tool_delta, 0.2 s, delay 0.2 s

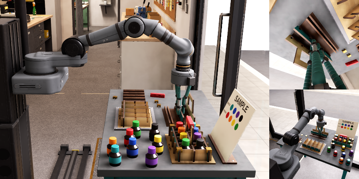R 221 577 1509, -1 100 0, -100 -1 -2, 12. Base. Camera 620, 1 30 95, 100 -2 0

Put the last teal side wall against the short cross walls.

R500500488500500500488 B500500500
